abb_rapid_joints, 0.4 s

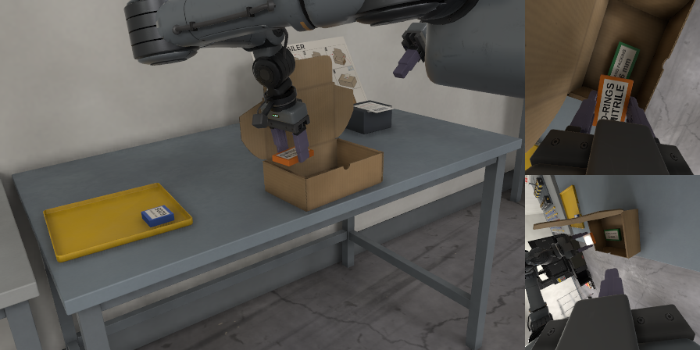R joints 89 68 -95 97 -56 42 128, 480 -258 1026, -3 77 -64, 3 -64 -77, 0. L joints 79 34 -91 102 -69 -10 77, 479 81 897, 9 -25 -96, -98 -22 -4, 51. Torso joints 422. Base. Camera -378 683 1264, 79 -48 -37, -54 -84 -6
T_ROB_R: MoveAbsJ [88.8,68.0,-94.8,97.5,-56.4,42.1,127.6], vmax, fine, tool0;
T_ROB_R: g_MoveTo 0.0;
T_ROB_L: MoveAbsJ [78.7,33.6,-91.3,101.6,-68.9,-9.8,77.0], vmax, fine, tool0;
T_ROB_L: g_MoveTo 50.8;
Set_torso [421.9];
Set_base [0.0,0.0,0.0];

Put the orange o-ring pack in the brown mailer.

T_ROB_R: MoveAbsJ [88.7,67.9,-94.8,97.5,-56.2,42.1,127.6], vmax, fine, tool0;
T_ROB_R: g_MoveTo 0.3;
T_ROB_L: MoveAbsJ [76.0,22.5,-95.0,91.0,-64.4,-10.0,67.3], vmax, fine, tool0;
T_ROB_L: g_MoveTo 48.5;
Set_base [0.0,-0.1,0.0];
